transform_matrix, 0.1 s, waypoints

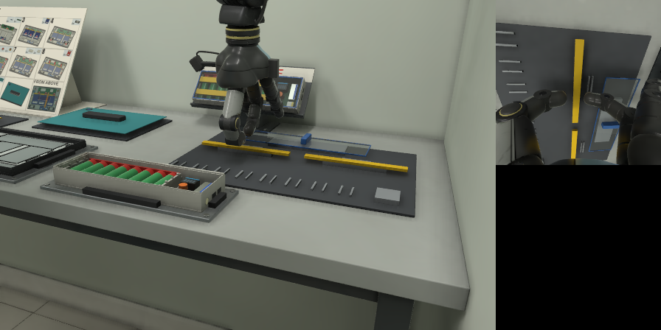R 701 209 38, 7 7 -99, 68 72 10, 27, tips 0 -31 157, 30 119 162, 0 19 160, -30 125 157. Base. Camera 397 -522 269, 37 86 -34, 92 -39 2
matrix: -0.728 0.682 0.070 0.701 0.685 0.725 0.074 0.209 0.000 0.102 -0.995 0.038; gripper: 0.027; thumb: 0.000 -0.031 0.157; index: 0.030 0.119 0.162; middle: 0.000 0.019 0.160; ring: -0.030 0.125 0.157
base: 0.000 0.000 0.000

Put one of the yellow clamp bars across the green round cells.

matrix: -0.729 0.681 0.073 0.701 0.685 0.725 0.075 0.209 -0.001 0.104 -0.995 0.034; gripper: 0.019; thumb: 0.000 -0.023 0.158; index: 0.030 0.124 0.157; middle: 0.000 0.018 0.160
